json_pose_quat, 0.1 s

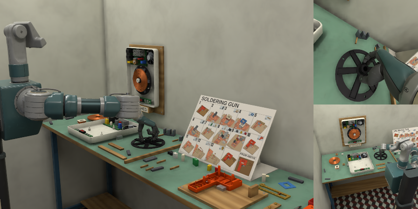R 659 -51 25, 1 1 -100, 96 -26 0, 44, tips 15 17 124, 24 77 125, 6 77 125, -10 41 66, -21 39 59. Base. Camera -392 -1460 605, 60 77 -22, 78 -62 -1
{"arm": {"position": [0.659, -0.051, 0.025], "rotation": [0.000, -0.795, -0.607, -0.004], "gripper": 0.044, "thumb": [0.015, 0.017, 0.124], "index": [0.024, 0.077, 0.125], "middle": [0.006, 0.077, 0.125], "ring": [-0.010, 0.041, 0.066], "little": [-0.021, 0.039, 0.059]}, "base": [0.000, 0.000, 0.000]}

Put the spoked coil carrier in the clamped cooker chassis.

{"arm": {"position": [0.659, -0.052, 0.025], "gripper": 0.034, "thumb": [0.015, 0.023, 0.124], "index": [0.024, 0.073, 0.125], "middle": [0.006, 0.072, 0.125], "ring": [-0.010, 0.040, 0.065]}}
